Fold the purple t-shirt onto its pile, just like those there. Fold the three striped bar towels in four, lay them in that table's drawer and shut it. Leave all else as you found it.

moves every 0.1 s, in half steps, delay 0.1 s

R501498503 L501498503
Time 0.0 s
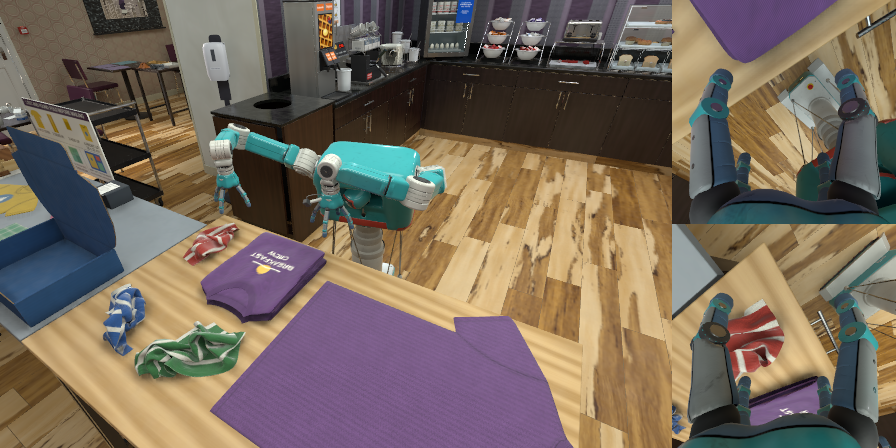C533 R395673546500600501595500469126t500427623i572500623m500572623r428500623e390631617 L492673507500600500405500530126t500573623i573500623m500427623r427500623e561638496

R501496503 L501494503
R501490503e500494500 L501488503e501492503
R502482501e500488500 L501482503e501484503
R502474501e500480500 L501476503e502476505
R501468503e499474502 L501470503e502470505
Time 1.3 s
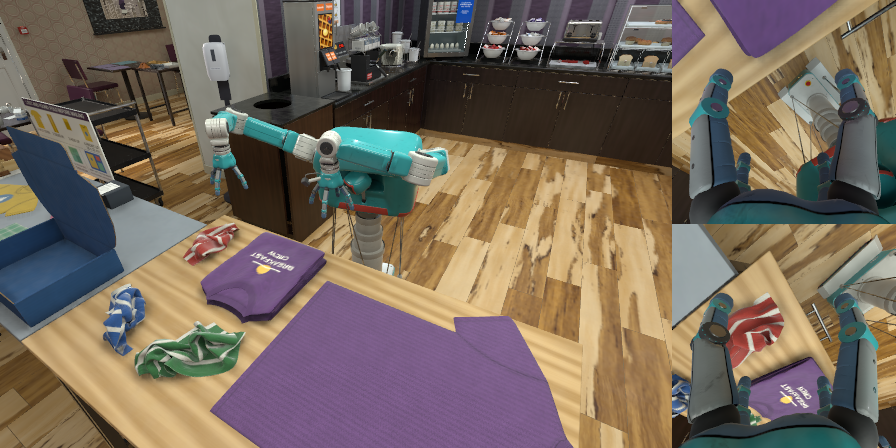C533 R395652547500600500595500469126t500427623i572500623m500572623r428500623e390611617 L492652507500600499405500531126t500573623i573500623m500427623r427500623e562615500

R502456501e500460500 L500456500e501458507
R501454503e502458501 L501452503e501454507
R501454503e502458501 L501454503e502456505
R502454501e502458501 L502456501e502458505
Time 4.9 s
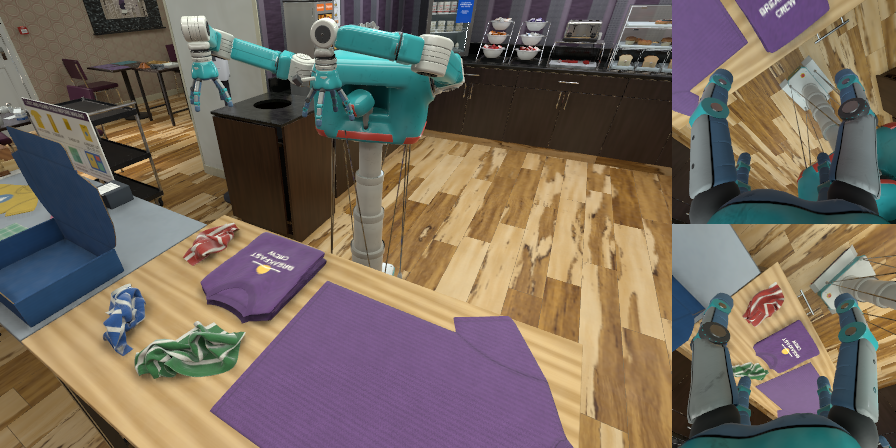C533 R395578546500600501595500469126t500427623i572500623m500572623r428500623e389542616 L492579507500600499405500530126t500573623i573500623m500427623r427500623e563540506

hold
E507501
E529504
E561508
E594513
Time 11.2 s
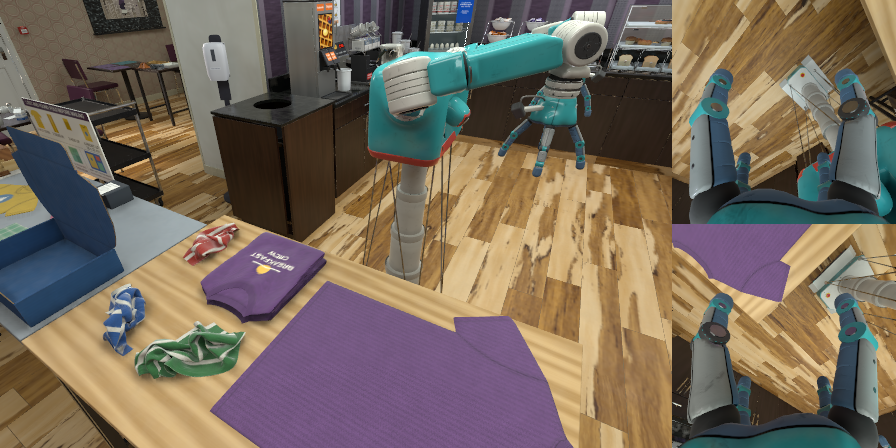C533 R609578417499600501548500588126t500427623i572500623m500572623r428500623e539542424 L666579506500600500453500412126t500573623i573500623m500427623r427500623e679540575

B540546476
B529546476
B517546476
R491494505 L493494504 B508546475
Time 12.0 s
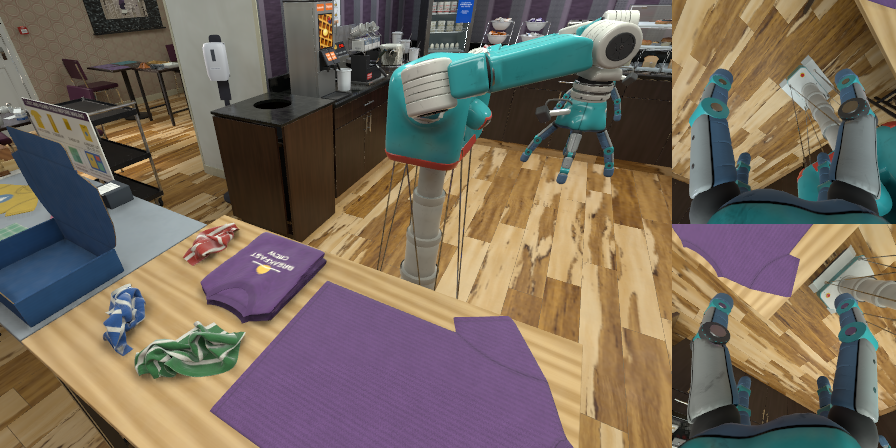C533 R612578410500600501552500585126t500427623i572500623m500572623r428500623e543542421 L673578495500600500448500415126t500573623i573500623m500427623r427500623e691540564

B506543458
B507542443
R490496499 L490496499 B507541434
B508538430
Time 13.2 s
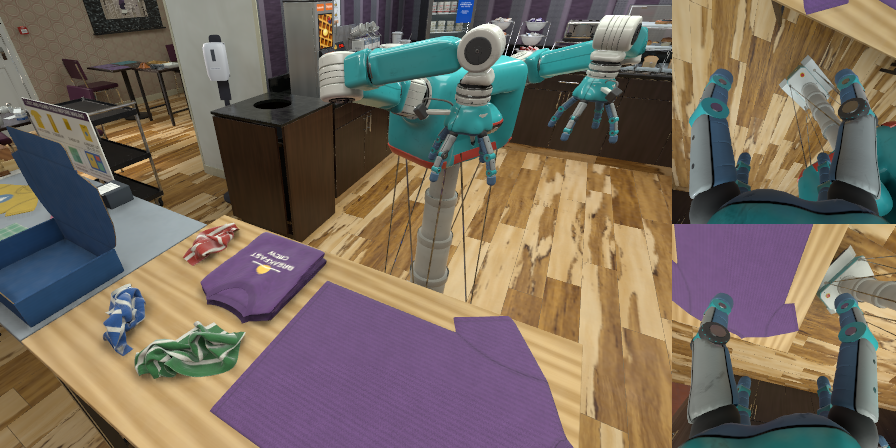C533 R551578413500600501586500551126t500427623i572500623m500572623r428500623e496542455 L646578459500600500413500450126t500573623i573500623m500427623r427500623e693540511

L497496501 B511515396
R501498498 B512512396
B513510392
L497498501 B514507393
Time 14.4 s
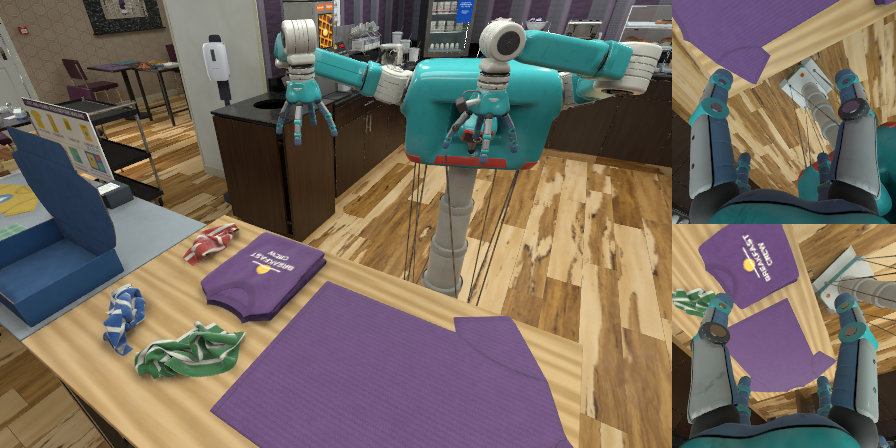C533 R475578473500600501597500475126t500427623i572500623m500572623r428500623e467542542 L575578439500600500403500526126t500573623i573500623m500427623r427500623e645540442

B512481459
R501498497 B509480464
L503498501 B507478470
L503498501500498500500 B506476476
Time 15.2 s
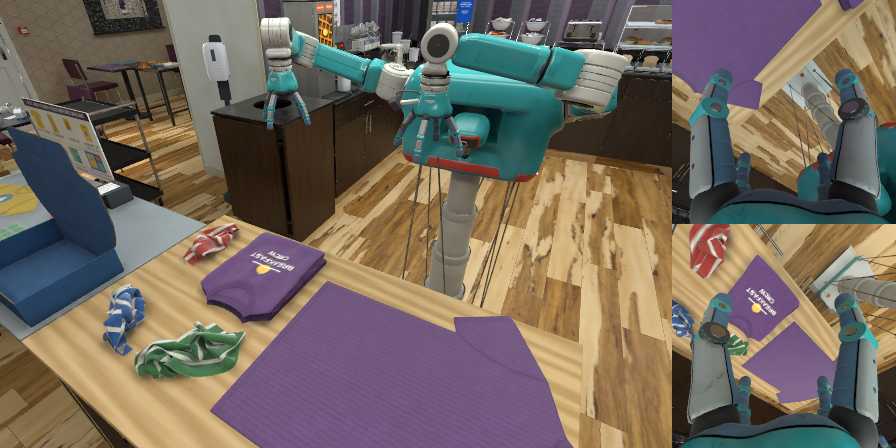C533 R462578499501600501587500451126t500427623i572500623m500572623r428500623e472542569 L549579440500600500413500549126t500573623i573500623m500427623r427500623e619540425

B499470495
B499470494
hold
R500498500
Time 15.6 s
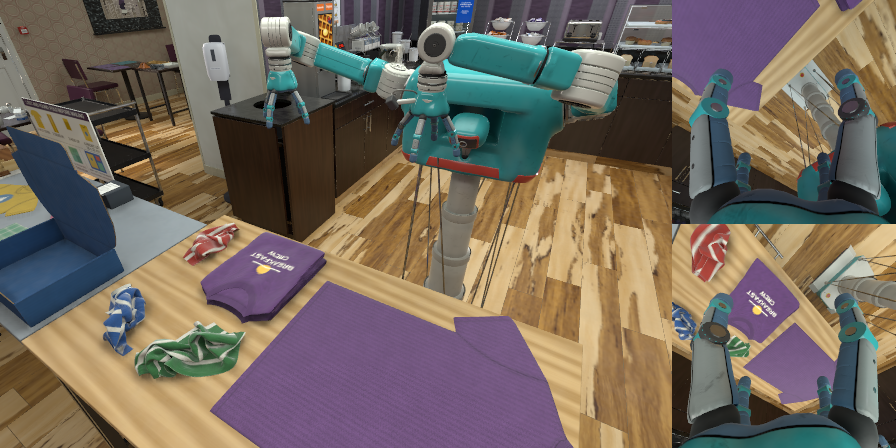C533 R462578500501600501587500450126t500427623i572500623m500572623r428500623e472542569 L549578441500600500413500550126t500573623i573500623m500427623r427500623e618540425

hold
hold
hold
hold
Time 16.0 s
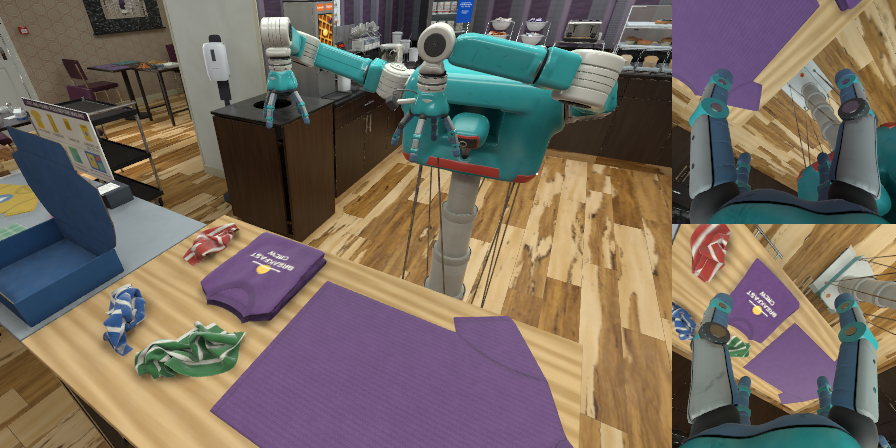C533 R462578500501600501586500450126t500427623i572500623m500572623r428500623e472542569 L549578441500600500413500550126t500573623i573500623m500427623r427500623e618540425

L502496503
hold
hold
hold
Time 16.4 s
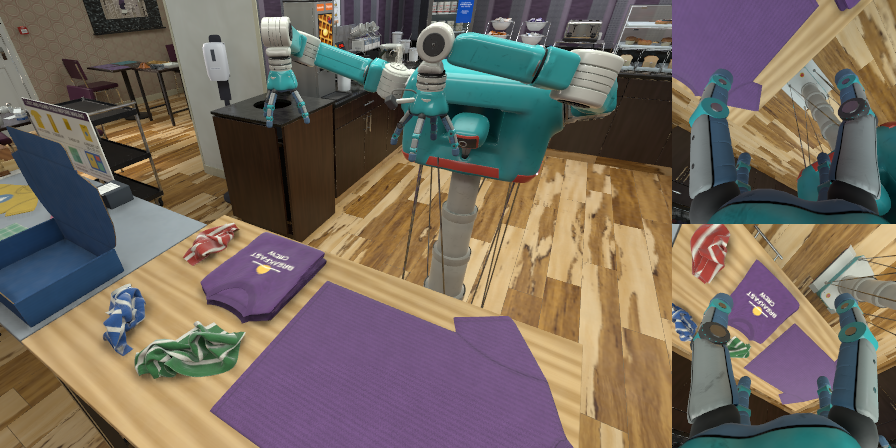C533 R462578501501600501586500450126t500427623i572500623m500572623r428500623e472542570 L549578441500600500414500550126t500573623i573500623m500427623r427500623e618540425

Li501500500r499500500 B500500500
Li507500497r493500497
Li513500493r487500493
Li519500488r481500488
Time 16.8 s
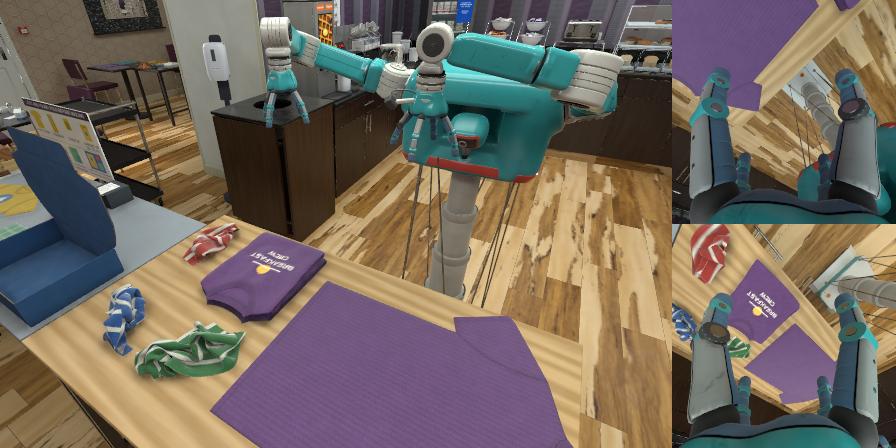C533 R462578501501600501586500449126t500427623i572500623m500572623r428500623e472542570 L549578441500600500414500550126t500573623i579500621m500427623r421500621e617540425

hold
Li511500492r489500492
Li506500495r494500495
hold
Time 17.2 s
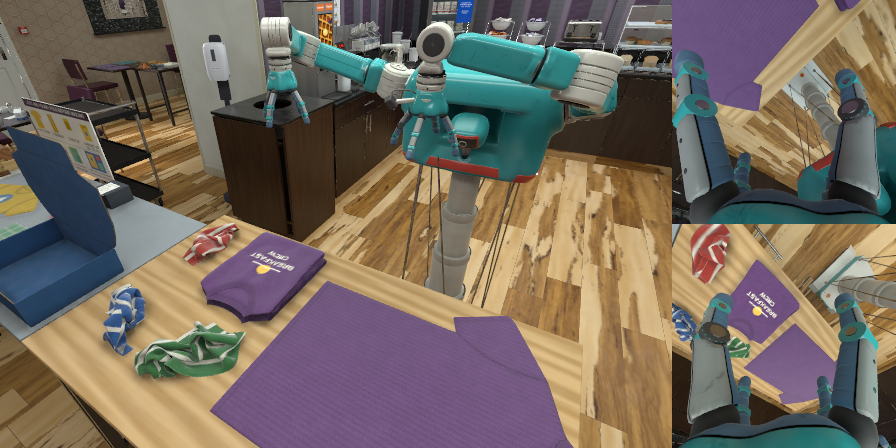C533 R462578501501600501586500449126t500427623i572500623m500572623r428500623e472542570 L549578441500600500414500550126t500573623i595500610m500427623r405500610e617540425

hold
Ri501500499r499500499
Ri507500497r493500497
Ri512500494r488500494
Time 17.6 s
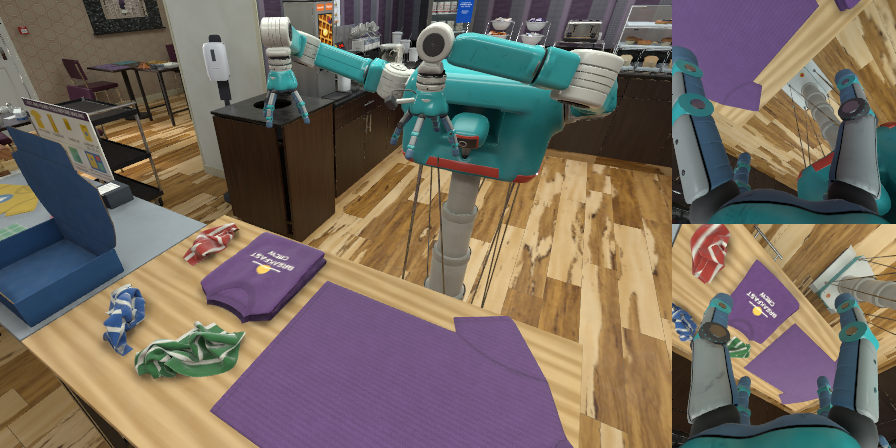C533 R462578501501600501586500449126t500427623i574500622m500572623r426500622e472542570 L549578441500600500414500550126t500573623i596500609m500427623r404500609e617540425

Ri519500489r481500489
hold
Ri511500492r489500492
Ri507500494r494500494
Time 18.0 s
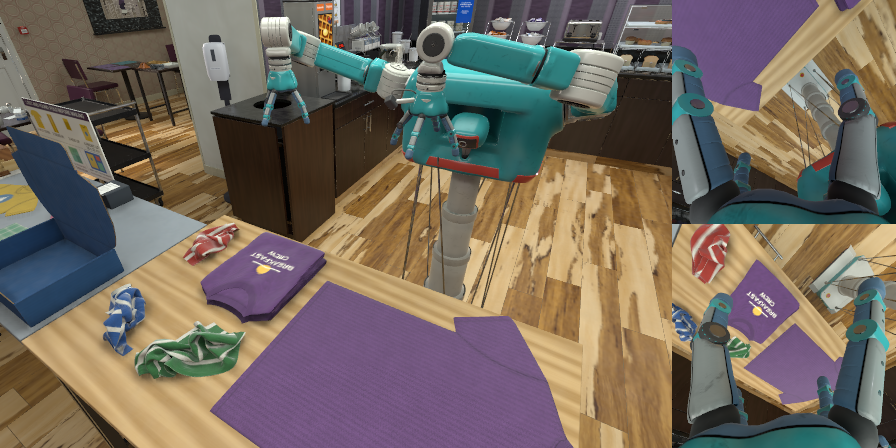C533 R462578501501600501586500449126t500427623i592500612m500572623r408500612e472542570 L549578441500600500414500550126t500573623i596500609m500427623r404500609e617540425

Ri504500496r496500496
hold
R505502497500498500500t500507500m500493500 L507502500500496500500t500492500m500508500
R512512488500492500500t500512500m500488500 L516512495500488500500t500488500m500512500
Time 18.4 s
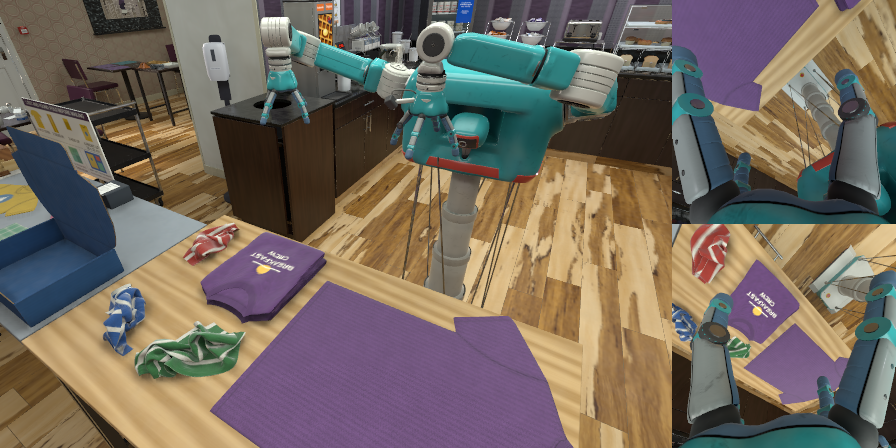C533 R462578500501600501587500450126t500429623i596500609m500571624r404500609e472542570 L549579441500600500413500549126t500571623i596500608m500429623r404500609e618540425

R521522476500484500500t500511500m500489500 L526522489500480500500t500489500m500511500
R527532468500478500500t500509499m500490499 L535532484500472500500t500491499m500511499
R530538461498476501500t500506500m500490500 L541538483500468500500t500494500m500511500
R530540461498476501500t500505500m500489500 L541540483500468500500t500495500m500511500
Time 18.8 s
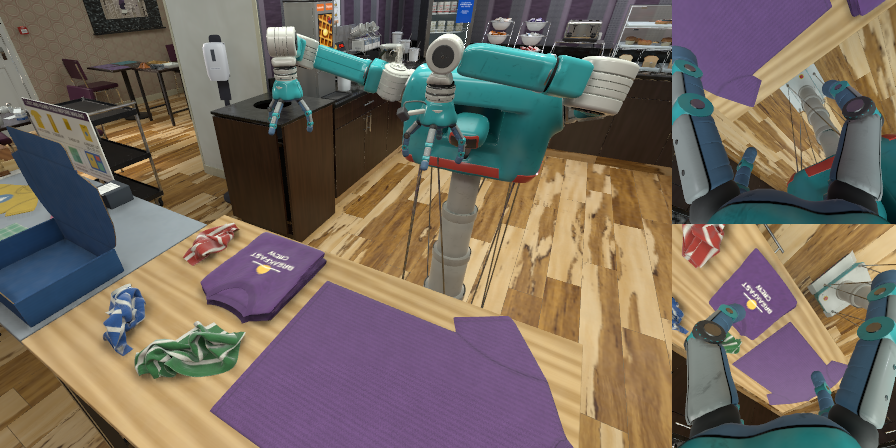C533 R467585494500600500593500463100t500443623i596500608m500556623r404500608e471544565 L556586438500600500405500532099t500557623i596500608m500445623r404500609e625544419

R530542464500476500500t500505500m500488500 L540540485500468500500t500495500m500512500
R529544466500476500500t500507500m500489500 L540542485500466500500t500494500m500512500
R529544466500476500500t500508500m500489500 L537544485500466500500t500492500m500512500
R528544465500476500500t500508500m500488500 L537544485500468500500t500492500m500512500
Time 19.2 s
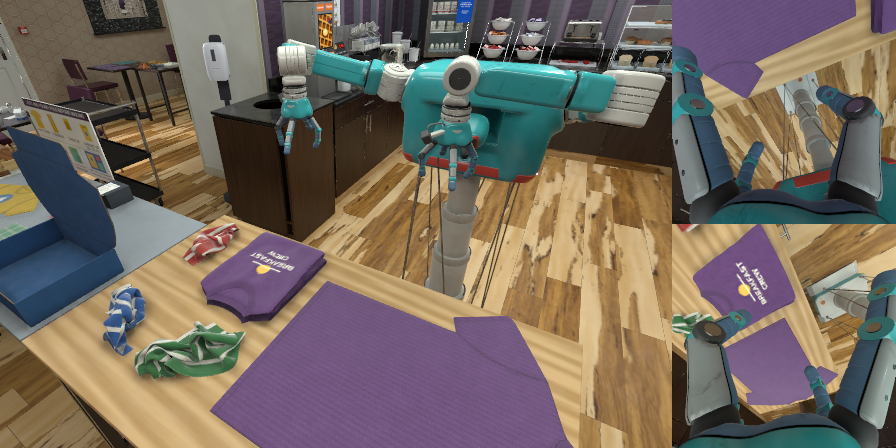C533 R474595486500600501598500481079t500450623i596500608m500543623r404500608e469548557 L564595434500600500400500507078t500550623i596500608m500458623r404500609e633548413

R526546466498476501500t500508500m500488500 L537546485500468500500t500492500m500512500
R526548469498476501500t500507500m500488500 L536546486500466500500t500493500m500512500
R527548470500474500500t500511500m500494500 L536546486500466500500t500489500m500506500
R525548471500474500500t500512500m500494500 L534548487500468500500t500488500m500505500
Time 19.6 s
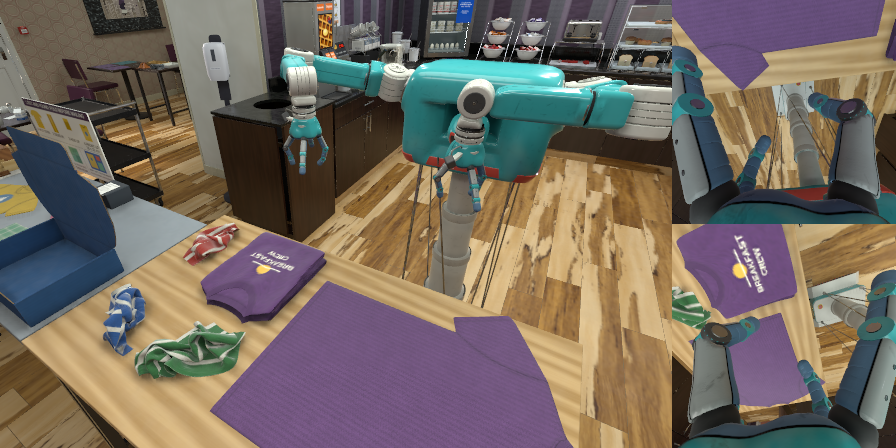C533 R479606478500600501600500500056t500460623i596500608m500530624r404500608e468553549 L572606430500600500402500482055t500540623i596500608m500471623r404500609e641553409

R524548470498476501500t500512500 L534550487502468499500t500488500
R522550471498476501500t500503499i500500501m500493498 L534550487500468500500t500497499m500507498
R521550473500476500500t500509497i498500502m500484494r502500502 L533548489500468500500t500491497i497500503m500516494r503500503
R521552473499476498500t500502499i500500501m500497499r499500500e503524466 L533550489500466500500t500497499i501500500m500502499r499500500
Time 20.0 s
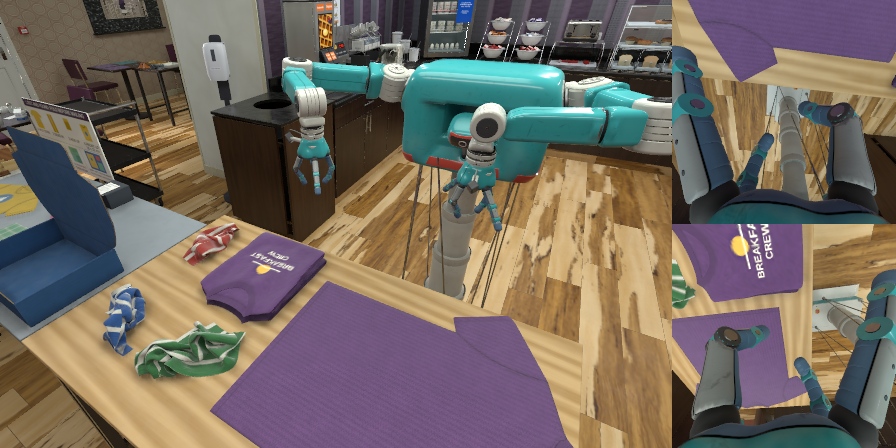C533 R484618472500600501598500518037t500471622i596500609m500522622r404500609e468559542 L579618427500600500409500458037t500529622i596500609m500479621r404500609e648559407

R521552473498476501500t500508498i497500502m500493497r502500502e504522467 L531552489500466500500t500492498i498500502m500506498r502500502
R521552476498476501500t500498501i501500499m500507502r499500500 L531552489500468500500t500503501i501500499m500493502r499500499
R519554477500476500500t500499502m500507503 L529552490500468500500t500501502m500493503
R517554478500476500500m500508503 L529554490500466500500t500502502
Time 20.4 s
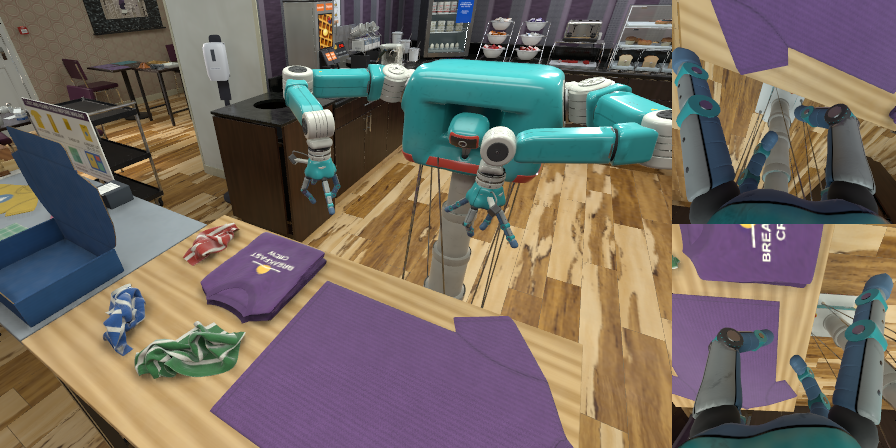C533 R488630466500600500593500536035t500474622i594500611m500522622r404500609e469564535 L586630425500600500422500437036t500526622i595500610m500478622r405500610e655565405

R518554480500476500500 L527556491500468500500m500496501
R518558480500476500500i503500497 L527556491500468500500
R517558478498476501500r498500498 L527558491499466498500
R517560478498476501500 L527560491500466500500
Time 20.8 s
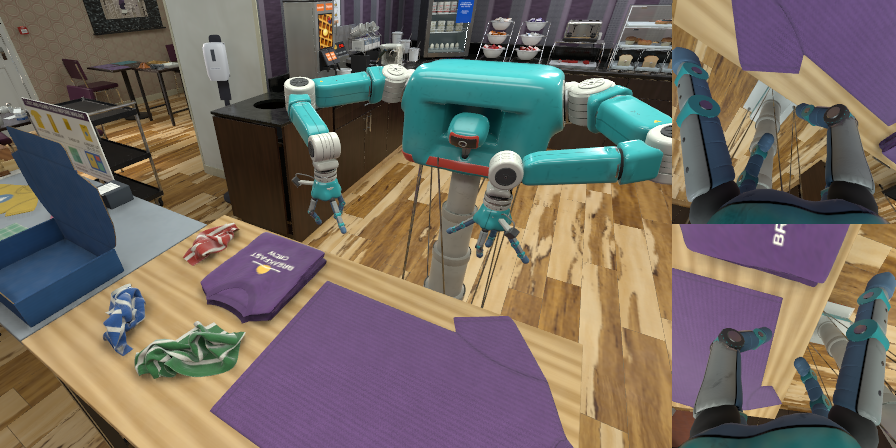C533 R492643461500600500585500553039t500473624i594500610m500526623r405500610e471572528 L592643422500600500441500420039t500526623i595500610m500474623r405500610e659572405

R517560481500476500500i502500498 L525562492500468500500
R517562481500476500500 L525562492500468500500
R515564482498476501500 L525562495500468500500
R514566485498474501500 L525564495500466500500
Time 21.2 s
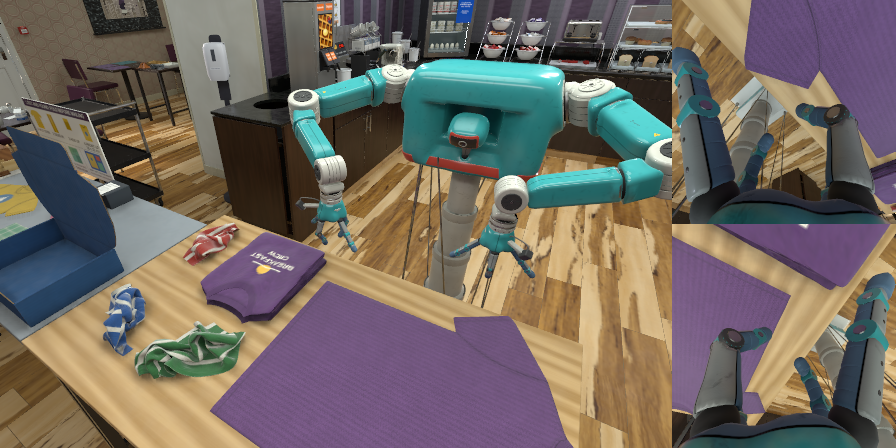C533 R495657456500600500574500568039t500473624i594500611m500526623r405500610e475580522 L597657420500600500462500407039t500526623i595500610m500474623r405500610e664580406

R514564485500476500500 L524566493500466500500e511536507
R514566485500476500500i502500498 L524566493500468500500
R512566486498476501500 L520564495498468501500
R512560488498478501500 L519560496500472500500
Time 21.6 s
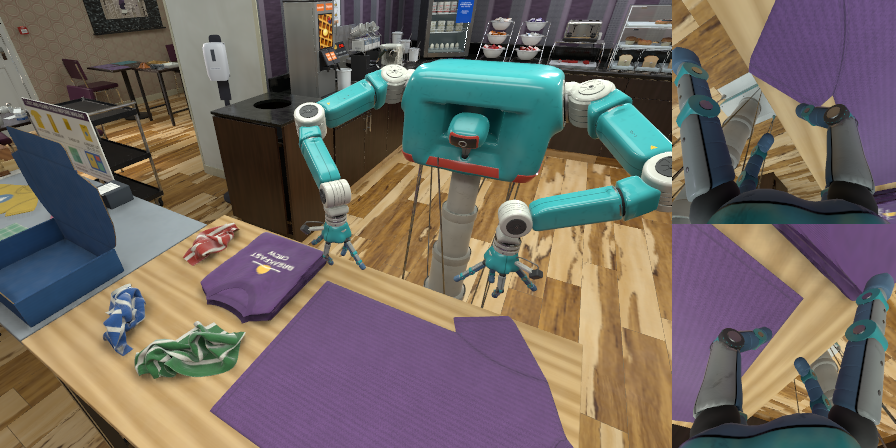C533 R498672453500600500560500580039t500473624i593500611m500526623r405500610e480589516 L602672418500600500486500401039t500526623i595500610m500474623r405500610e667589408

R508550490500482500500i502500498 L514550496500476500500
R505538492500486500500 L511538498500482500500
R505524497500492500500 L509524499498488501500
Ri502500498 L504508500
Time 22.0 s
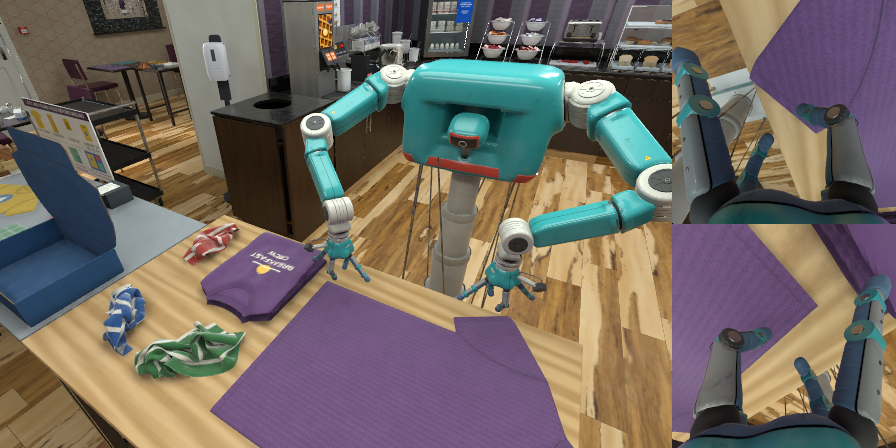C533 R499681451500600501551500586039t500473624i592500612m500526623r405500610e484595513 L604681418500600500501500400039t500526623i595500610m500474623r405500610e668595410

R501498502 L501498502500498500500
Ri502500498
Ri502500498
L500498500
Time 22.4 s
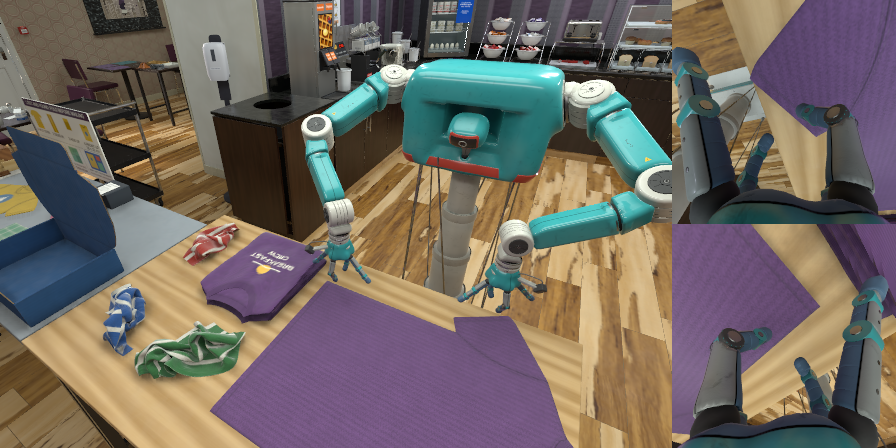C533 R499681451500600501551500586039t500473624i591500613m500526623r405500610e484595513 L604681418500600500502500400039t500526623i595500610m500474623r405500610e668595410

hold
R501494502
Ri504500497
hold
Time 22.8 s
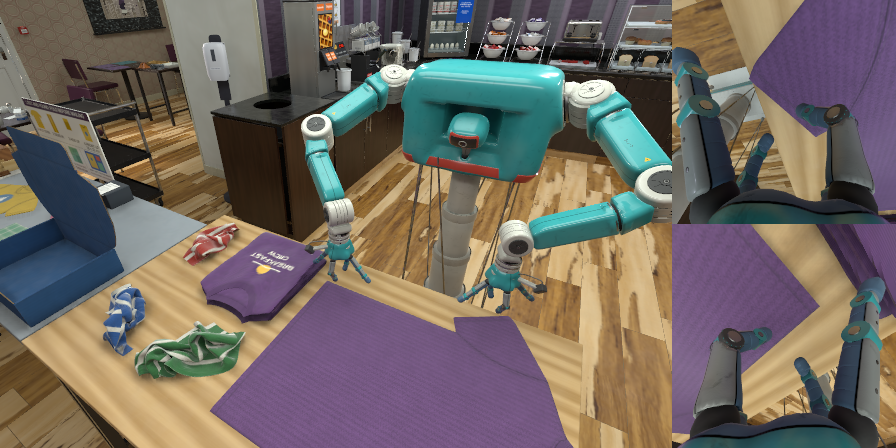C533 R499681451500600500551500586039t500473624i590500614m500526623r405500610e484595513 L604682418500600500501500400039t500526623i595500610m500474623r405500610e668595410

hold
R501508497i503500497 L506506494
R499520491497498499500i503500497 L511518487
R499532487i503500497 L514530485
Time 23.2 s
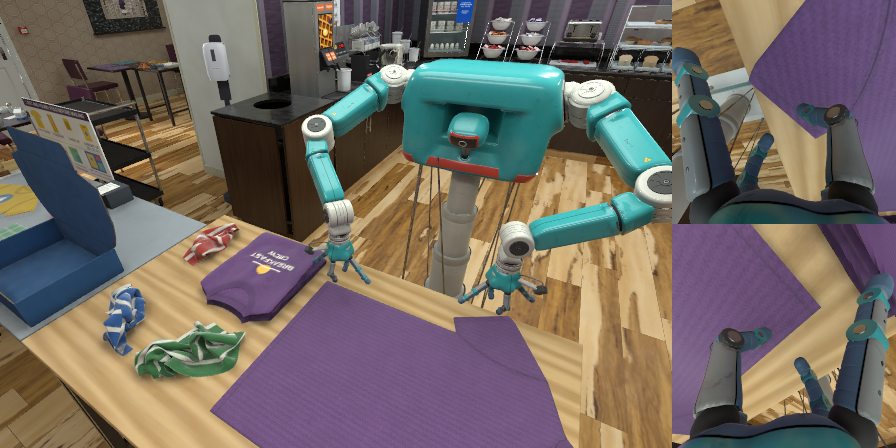C533 R499683450500600500550500586039t500473624i593500611m500526623r405500610e485596512 L605684416500600500502500400039t500526623i595500610m500474623r405500610e669596410

R499538487 L512536486
R499540491 L508538490
R499536494 L503534493
R499526498 L503526498
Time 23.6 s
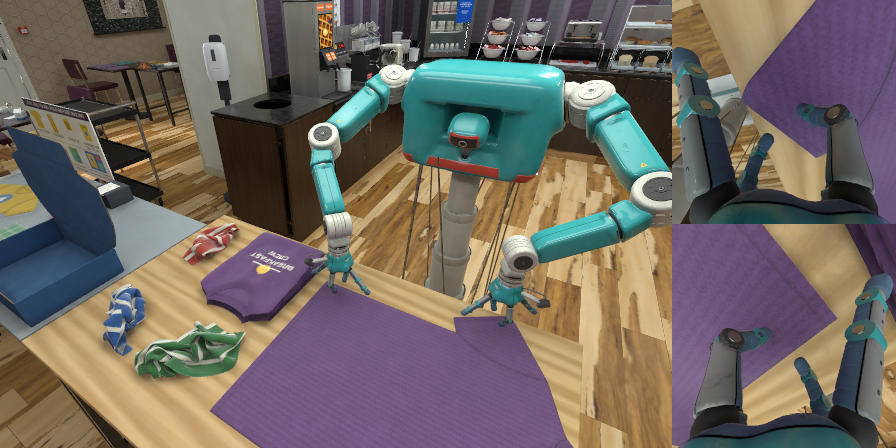C533 R498692447500600499550500587039t500473624i593500611m500526623r405500610e490602509 L607692413500600500501500400039t500526623i595500610m500474623r405500610e668600412

R500518500 L502518499
R501508502 L501510502
R501500502
hold
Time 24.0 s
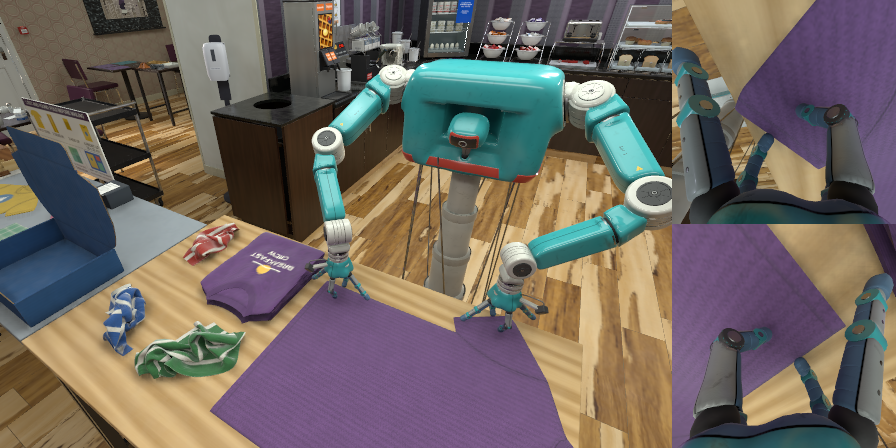C533 R498695447500600499550500587039t500473624i593500611m500526623r405500610e492604509 L607695413500600500501500400039t500526623i595500610m500474623r405500610e668602413

hold
hold
hold
L503494501
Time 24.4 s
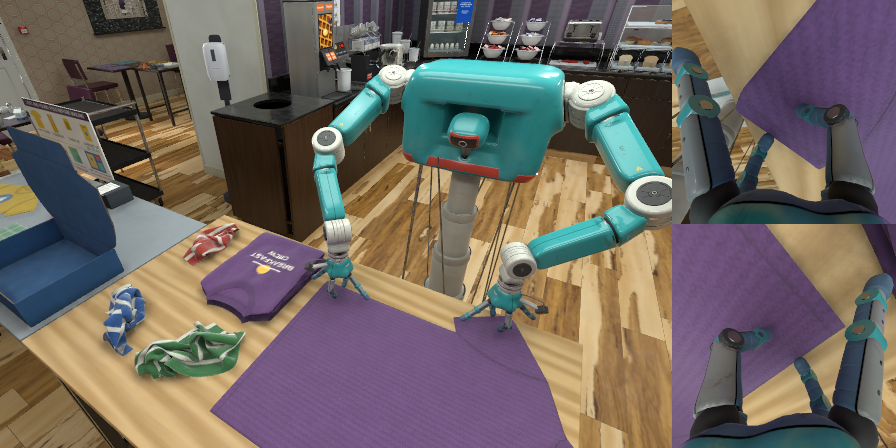C533 R498695447500600499550501587039t500473624i593500611m500526623r405500610e492604509 L607695413500600500501500400039t500526623i595500610m500474623r405500610e668602413

hold
hold
R501498502
hold
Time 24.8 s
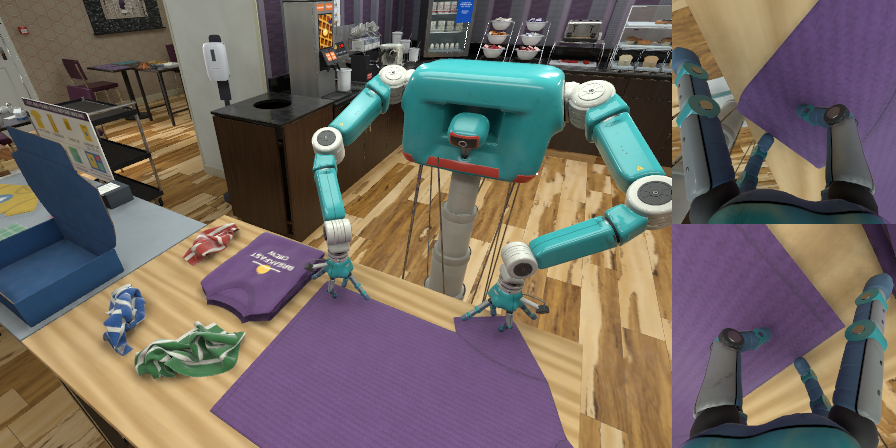C533 R498695447500600499550501587039t500473624i593500611m500526623r405500610e492604509 L608695413500600500501500400039t500526623i595500610m500474623r405500610e668602412

hold
R501498502
R501500502 L501500502
R501502502 L501502502
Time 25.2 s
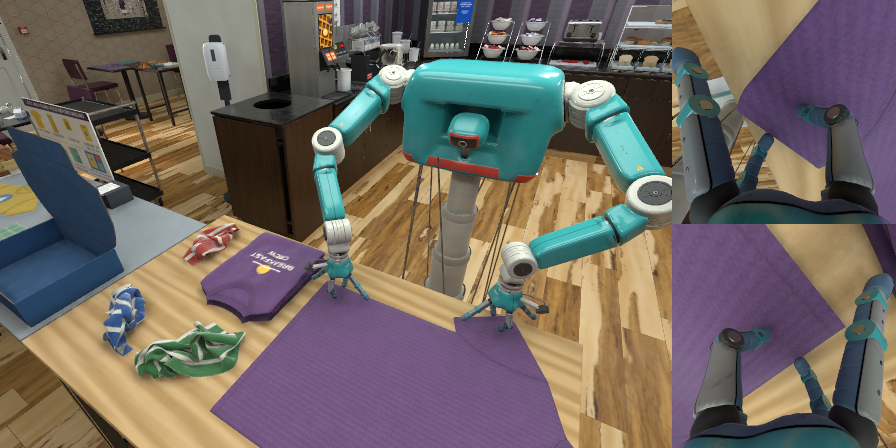C533 R498695447500600499550501587039t500473624i593500611m500526623r405500610e492604509 L608695413500600500501500400039t500526623i595500610m500474623r405500610e668602412

R501502502 L501504502
R501502502 L501502502
R501504502 L501502502
R501504502 L500502500
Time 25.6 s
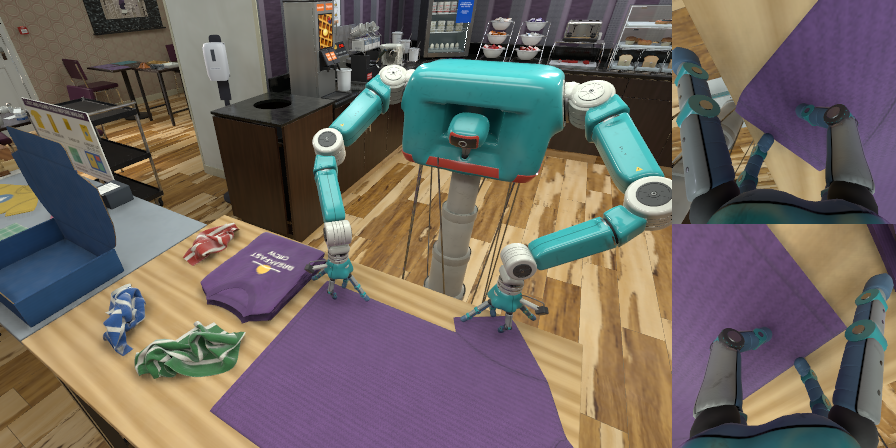C533 R498696447500600499550501587039t500473624i593500611m500526623r405500610e493605509 L608696413500600500501500400039t500526623i595500610m500474623r405500610e668602413

R501502502 L500502500
R501502502 L501502502
R501504502 L501504502
L501504502
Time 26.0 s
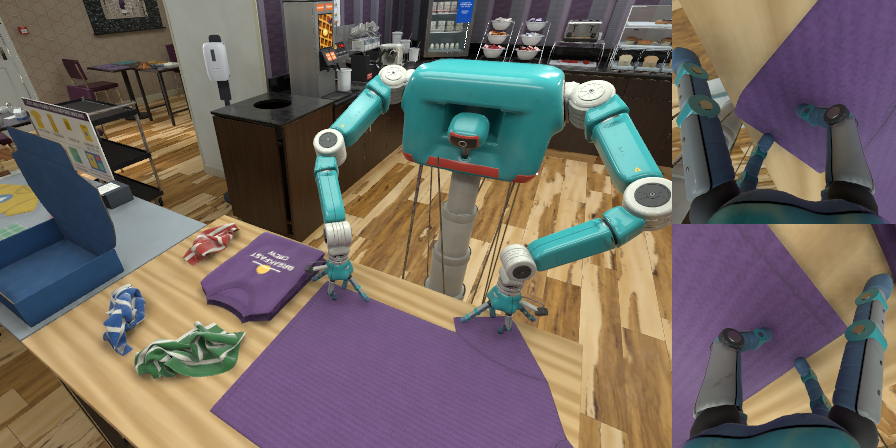C533 R498697447500600499550501587039t500474623i593500611m500527623r405500610e493605508 L608697413500600500501500400039t500526623i595500610m500474623r405500610e668603413

L501504502
Lt500501500
Rt500499500
Lm500500501
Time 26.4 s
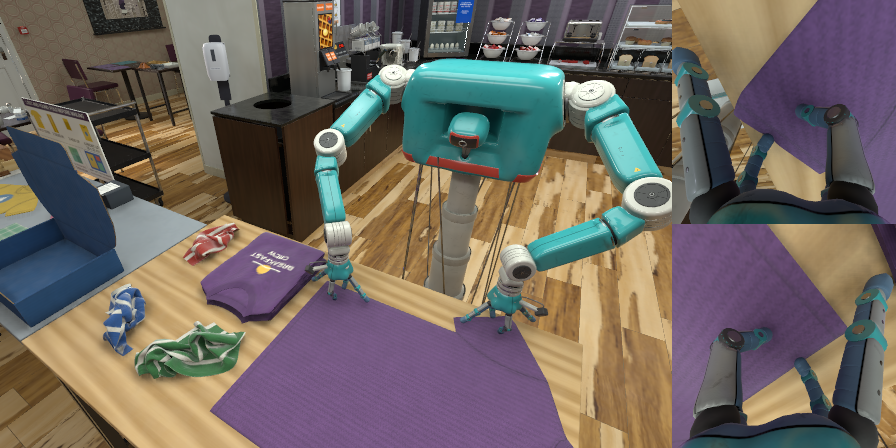C533 R498697447500600499550501587039t500474623i593500611m500527623r405500610e493605508 L608697413500600500501500400039t500526623i595500610m500474623r405500610e668603413

hold
Lm500499501
Rt500505500m500495500r499500499 Lt500496500m500504500
hold
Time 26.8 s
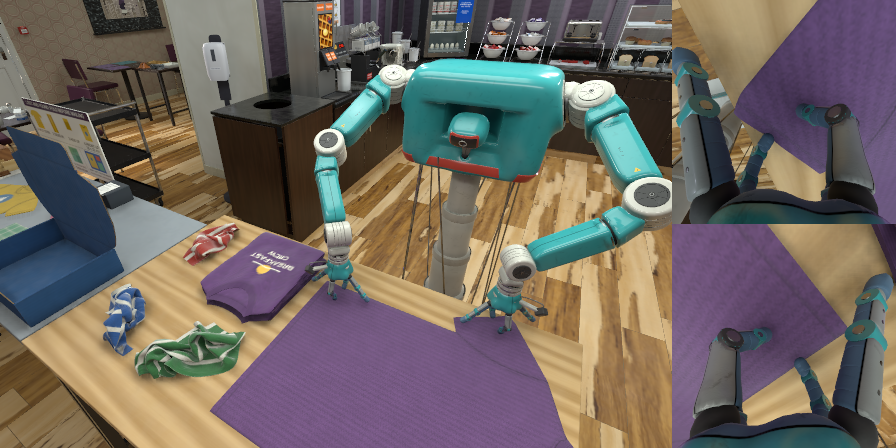C533 R498697447500600499550501587038t500474623i593500611m500526623r405500610e493605508 L608697413500600500501500400038t500526623i595500610m500474623r405500610e668603413

Rt500505500 L501502502t500496500
Rt500505500m500496500 Lt500496500m500504500
Rt500505500m500496500 L501502502t500496501m500503501
Rt500505500m500496500 Lt500496501m500503501
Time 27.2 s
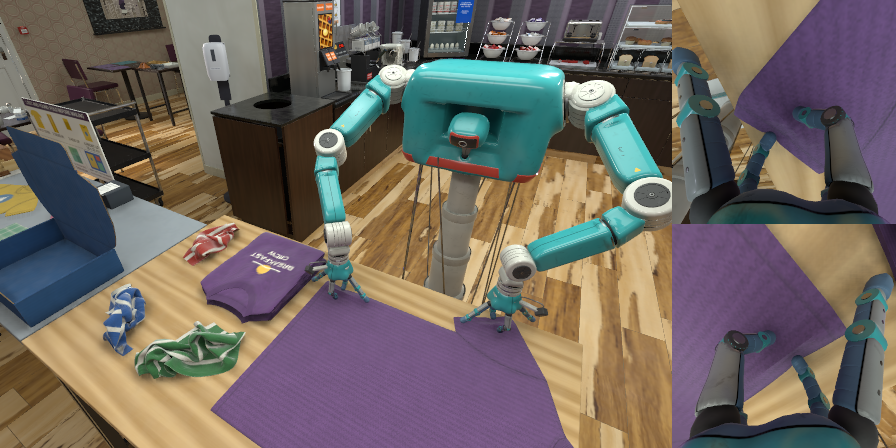C533 R498697447500600499550501587027t500480623i593500611m500521623r406500610e493605508 L607697413500600500501500400028t500521623i595500610m500479623r405500610e668603413

Rt500505500m500496500 Lt500496500m500504500
Rt500505500m500496500 Lt500495500m500505500
Rt500505500m500496500 Lt500495500
Rt500505500m500496500 Lt500495500m500504500
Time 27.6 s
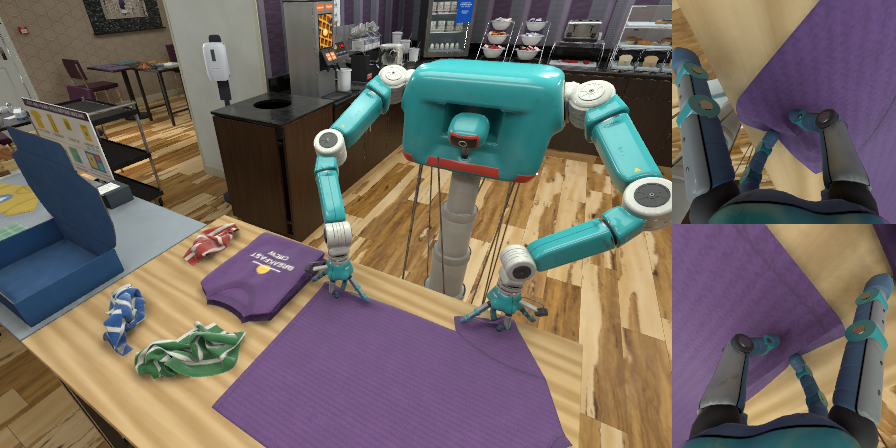C533 R498697446500600499550501587017t500486623i593500611m500516623r406500610e493605508 L607697413500600500501500400018t500515623i595500610m500484623r405500610e668603413

Rt500505500m500496500 L502502503t500495500m500504500
Rt500505500m500496500 Lt500495500m500504500
Rt500505500m500496500 Lt500495500m500504500
Rt500505500m500496500 Lt500495500m500504501
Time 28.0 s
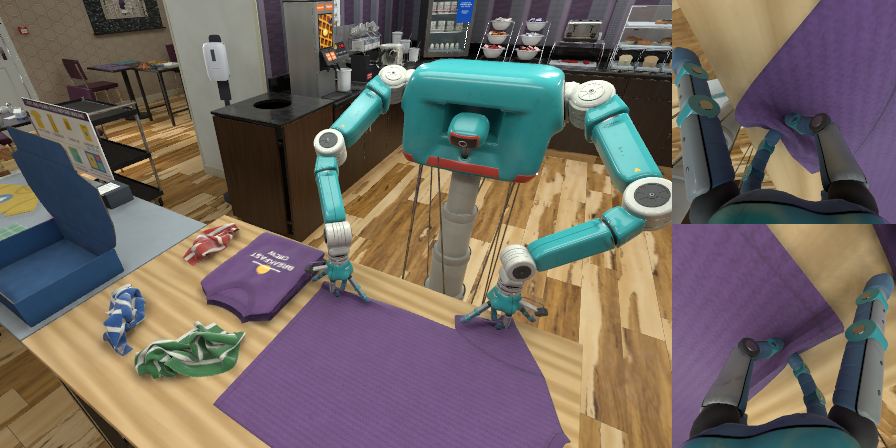C533 R498697446500600499550501587008t500491623i594500611m500513623r406500610e493605508 L607697413500600500501500400009t500510623i595500610m500488623r405500610e668603413

Rt500499500m500495500 Lt500495500m500504500
Rt500499500m500495500 Lt500495500m500505500
Rm500494500 L501502502t500494500m500505500
Rm500494500 Lt500499499m500506500
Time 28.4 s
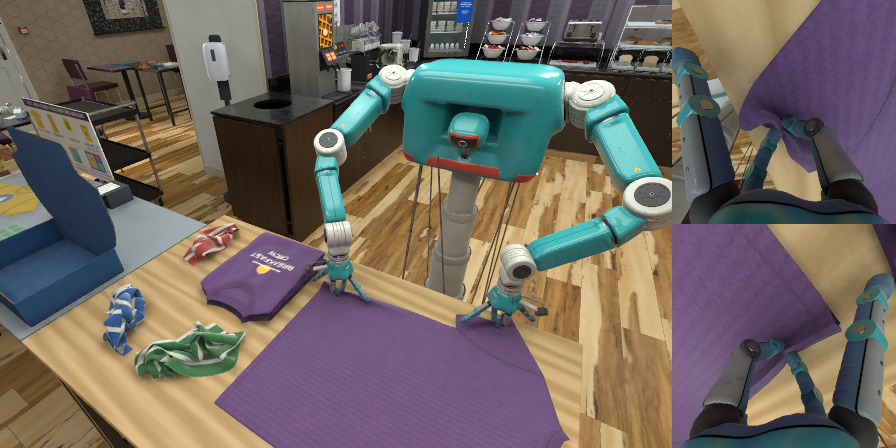C533 R498697447500600499550501587004t500491623i594500611m500509624r406500610e493605508 L607696413500600500501500400002t500506625i595500610m500490624r405500610e668603413

Rt500505497m500493496 Lt500494496i501500499m500508496r499500499
R499502503t500515492i500500499m500480487r501500500 Lt500483489i499500501m500521486r501500501
Rt500523484i498500502m500471475r503500502 Lt500474482i496500503m500530475r504500503
Rt500524483i495500504m500468472r505500504 Lt500473480i494500505m500534471r506500505
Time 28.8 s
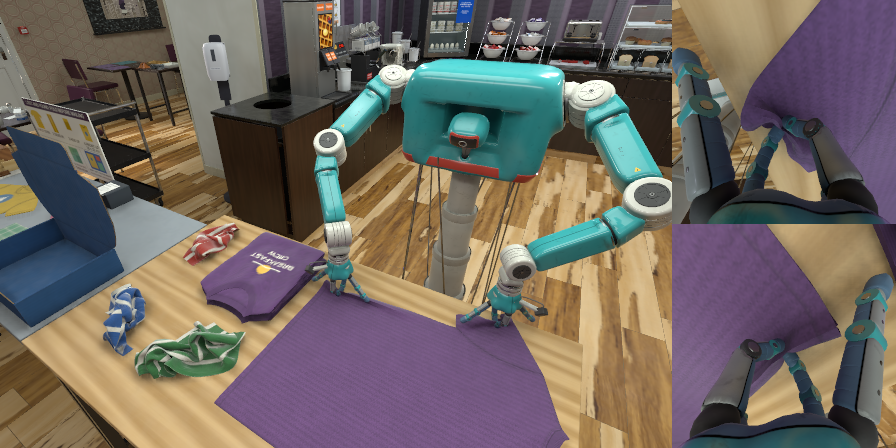C533 R498697447500600499550501587001t500493623i592500612m500507623r409500613e493605508 L607697413500600500501500400000t500505624i593500611m500492623r407500611e668603413

R499502503i495500504r504500503 Li494500504r506500504
Ri495500503r503500502 Li495500504r505500504
Ri496500503r502500501 Li494500504r506500504
R499504503i497500502 Li494500504r506500504
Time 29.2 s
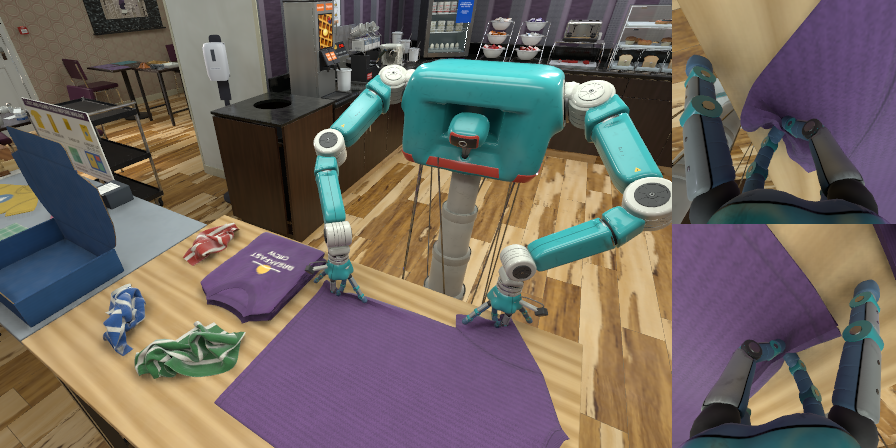C533 R498697447500600499550501587001t500493623i586500617m500507623r416500618e493605508 L607697413500600500501500400000t500505624i587500616m500492623r413500616e668603413

Ri496500502r499500499 Li496500502r504500502
R499502503i498500501 Li497500502r503500502
Ri498500501r497500498 Li497500502r503500502
Ri496500502 Li496500502r504500502
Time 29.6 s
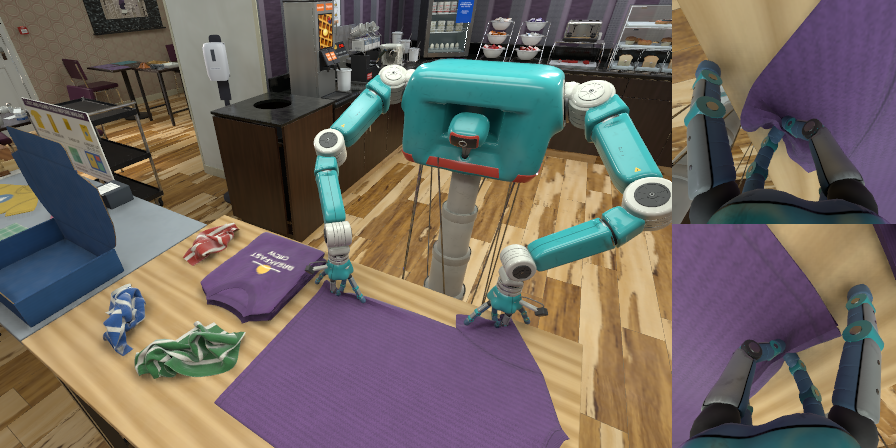C533 R498697447500600499550501587001t500493623i583500618m500507623r419500620e493605508 L607697413500600500501500400000t500505624i582500619m500492623r418500619e668603413

Li499500501r501500501
Li499500500r501500500
Ri497500501
Ri497500501 Li501500499r499500499
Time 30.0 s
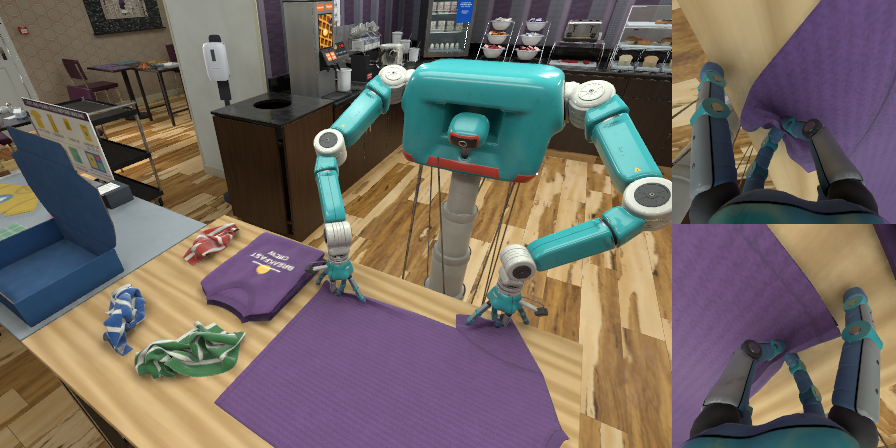C533 R498697447500600499550501587001t500493623i579500621m500507623r418500620e493605508 L607697413500600500501500400000t500505624i580500620m500492623r420500620e668603413

Ri497500501 L502504503i499500501r502500501
Ri498500501 Li497500501r503500501
Li498500501
L501502502r502500501
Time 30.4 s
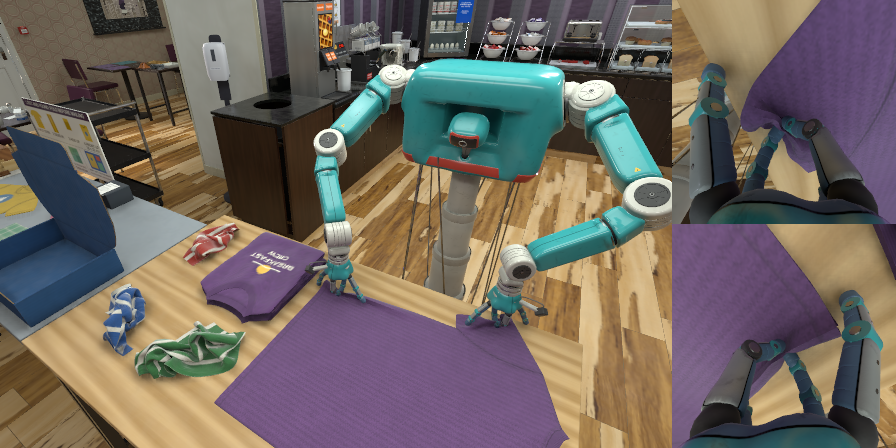C533 R498697447500600499550501587001t500493623i576500622m500507623r418500620e493605508 L607697413500600500501500400000t500505624i578500621m500492623r423500621e668603413

Li499500500r502500501
hold
hold
Li498500501
hold
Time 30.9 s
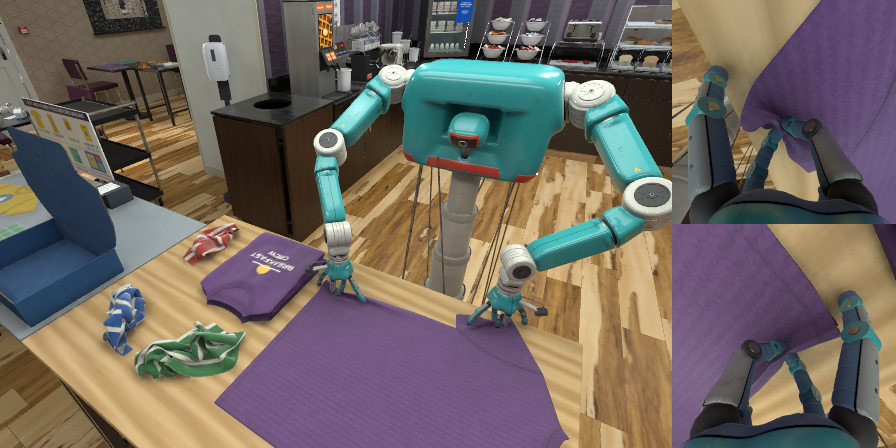C533 R498697447500600499550501587001t500493623i575500622m500507623r418500619e493605508 L607697413500600500501500400000t500505624i576500622m500492623r424500622e667603413

hold
R502496508 L504494507
R505488513 L507484512
R507480516 L512476516
R510478520 L512472521
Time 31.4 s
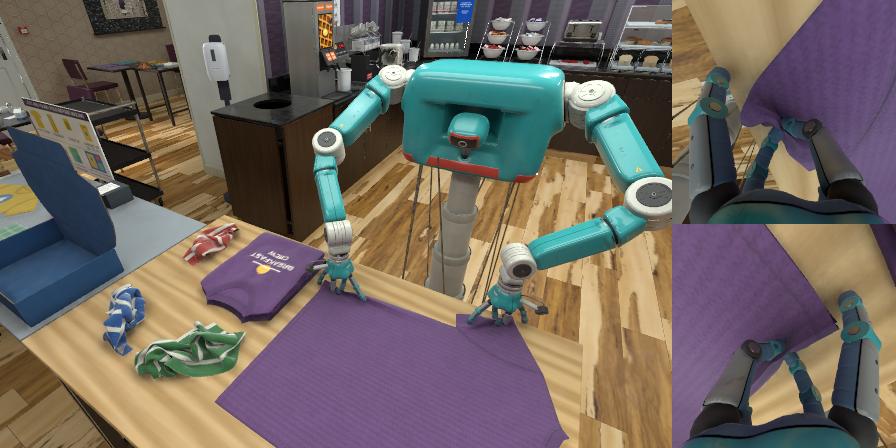C533 R499696448500600499550500587000t500493623i575500622m500507623r418500619e490603510 L608695414500600500501500400000t500505624i575500622m500492623r424500622e670602412

R513482525 L514478524
R515488526 L515486526
R516492528 L517490529
R517494529 L517490529
